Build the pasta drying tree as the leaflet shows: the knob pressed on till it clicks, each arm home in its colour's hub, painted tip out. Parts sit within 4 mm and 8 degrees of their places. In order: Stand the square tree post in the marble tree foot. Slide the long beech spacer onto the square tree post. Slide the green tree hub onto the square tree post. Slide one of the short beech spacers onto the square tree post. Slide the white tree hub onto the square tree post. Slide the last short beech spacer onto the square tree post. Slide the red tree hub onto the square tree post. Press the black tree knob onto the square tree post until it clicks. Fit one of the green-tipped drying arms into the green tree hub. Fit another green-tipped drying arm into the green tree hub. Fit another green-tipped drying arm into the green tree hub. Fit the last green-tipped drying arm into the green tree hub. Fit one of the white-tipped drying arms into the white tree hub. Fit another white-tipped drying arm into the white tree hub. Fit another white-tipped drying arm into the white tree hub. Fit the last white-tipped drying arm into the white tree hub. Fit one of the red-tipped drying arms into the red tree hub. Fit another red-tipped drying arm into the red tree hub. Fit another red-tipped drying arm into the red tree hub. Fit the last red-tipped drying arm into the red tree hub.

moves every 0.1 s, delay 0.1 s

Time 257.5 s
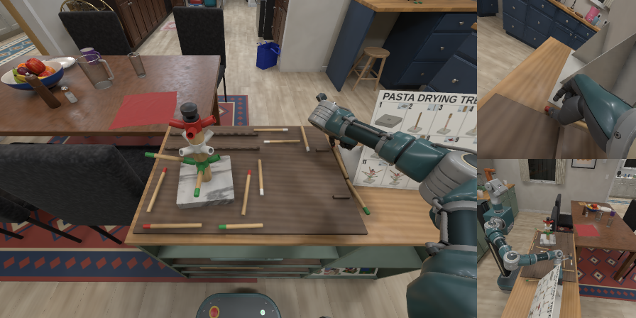C549 R596626377515597521599486496007t515531624i515562625m506543574r490540566l479539560e599568293 E500550

R502504499
R502505499t500500501
hold
R501505498
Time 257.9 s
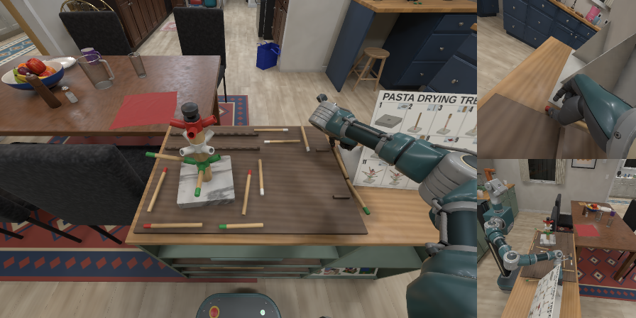C549 R597626378515597521599486496007t515531624i515562625m506543574r490540566l479539560e599568293 E500550

hold
Rt499500500
hold
R502504499
R502501499
